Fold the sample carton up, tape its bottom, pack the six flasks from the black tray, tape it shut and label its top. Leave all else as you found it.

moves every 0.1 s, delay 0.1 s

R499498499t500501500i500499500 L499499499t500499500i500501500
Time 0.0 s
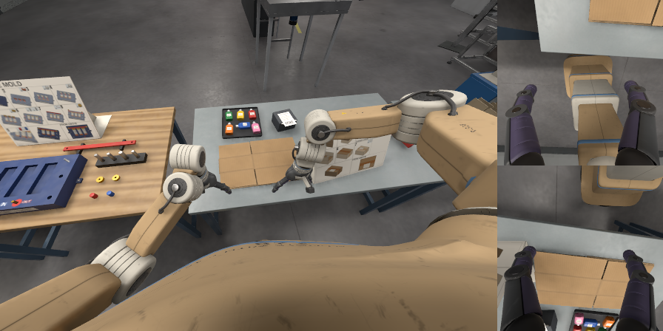C557 R543653321500600500403500477126t500426646i500574647e590560315 L463642306500600500597500523126t500575646i500426647e435602249 E487557

R501496503502497499500t500512500i500488500 L498495507503510503500t500488500i500512500
R503492509504492498500 L497490519507525508500t500488500i500512500
R504490512505489497500t500510499i500490499 L496487526510534511500t500490500i500511500
R504489514506488497500t500507499i500490499 L496485528511536512500t500493500i500511500
R504489513506488496500t500506500i500489500e495485506 L496485527510536512500t500494500i500511500
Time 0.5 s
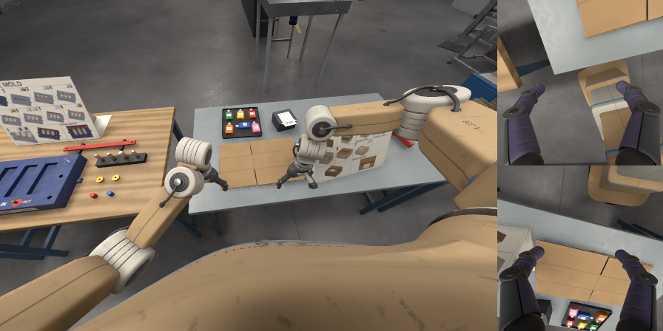C557 R545650327503600507407505463101t500440646i500558647e589557316 L462638317488598515597515480102t500560647i500442647e433600254 E487557

R505489513506489496500t500505500i500490500e494484506 L497485526510537513500t500495500i500510500
R504489514505489496500t500506500i500495500e496488504 L498485525509536514500t500494500i500504500
R505489514505488496500t500507500i500497500 L500485524508535515500t500493500i500503500
R505489514506488495500t500501501i500492500 L501485523508535516500t500500501i500507500
R505489514506489495500t500512501i500474498 L502485521507535517500t500489500i500525497
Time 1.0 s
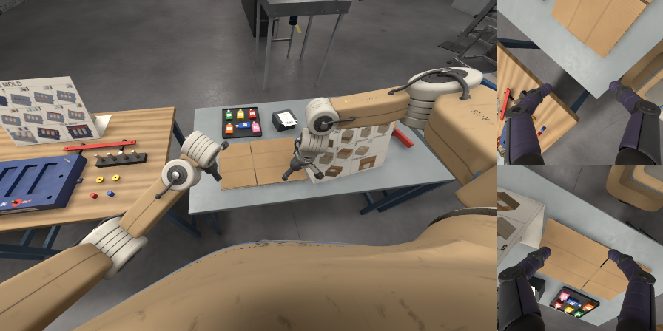C557 R547645334507598517417515446083t500449646i500549647e588551318 L461631331481590538562541433084t500551647i500451647e430597259 E487557

R504488513505489495500t500502500i500501500 L502485520506536518500t500498499i500500499
R504489513505489495500t500501499i500508500 L503486518506535518500i500497500
R504489514505489494500e495491503 L505486517506535519500t500503500i500488501
R505489514505489494500e494485504 L506487516505534521500
R504489513505489494500e494484504 L505489514505532521500
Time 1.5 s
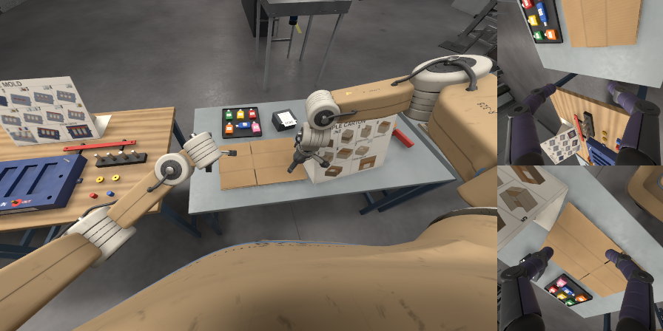C557 R551639344512595529434529431078t500452646i500547647e587545319 L464623343484577562484559421079t500549646i500454647e423592265 E487557

R504489513505489494500e495490502 L505490513505532522500
R504489513505489493500 L505491511504532523500
R505489514504489493500 L506493509504532523500
R505489514504489493500 L505495508504532524500
R505489513505490493500 L504496507504531525500
